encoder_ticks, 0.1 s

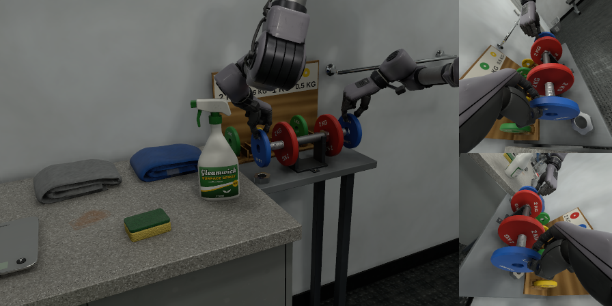R joints -12 1 87 -130 61 73, 360 -65 130, 32 9 -94, 12 98 13, 2, tips 16 35 123, 22 60 124, 5 45 62, -12 42 56, -28 40 51. L joints -26 20 112 52 -55 -67, 306 263 128, 18 0 -98, -51 86 -10, 2, tips 13 -35 123, 21 -58 124, 5 -45 62, -12 -43 56, -28 -41 51. Torso joints 775. Base. Camera -819 595 529, 91 -19 -36, -22 -97 -5
1910,2055,3043,567,2739,2873,2,16,35,123,22,60,124,5,45,62,-12,42,56,-28,40,51,1752,2271,3320,2636,1423,1284,2,13,-35,123,21,-58,124,5,-45,62,-12,-43,56,-28,-41,51,775,0,0,2048

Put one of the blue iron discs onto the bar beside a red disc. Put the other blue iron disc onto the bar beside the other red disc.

1912,2038,3047,545,2752,2869,0,24,75,100,19,22,100,5,45,62,-12,42,56,-28,40,51,1751,2254,3328,2624,1427,1305,0,24,-74,100,18,-19,98,5,-44,63,-12,-43,56,-28,-41,51,776,0,0,2048
